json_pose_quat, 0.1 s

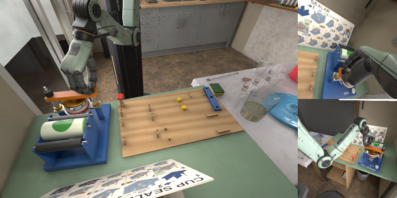R 386 -447 999, 0 0 -100, 52 -86 0, 18, tips 19 36 149, 31 74 150, 8 72 150, -14 52 68. Camera 851 -519 1328, -57 44 -69, 62 79 -1
{"arm": {"position": [0.386, -0.447, 0.999], "rotation": [0.002, 0.964, 0.267, 0.000], "gripper": 0.018, "thumb": [0.019, 0.036, 0.149], "index": [0.031, 0.074, 0.150], "middle": [0.008, 0.072, 0.150], "ring": [-0.014, 0.052, 0.068]}}

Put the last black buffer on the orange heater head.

{"arm": {"position": [0.386, -0.447, 0.998], "rotation": [0.001, 0.964, 0.268, -0.001], "gripper": 0.023, "thumb": [0.019, 0.033, 0.149], "index": [0.031, 0.078, 0.150], "middle": [0.008, 0.076, 0.150]}}
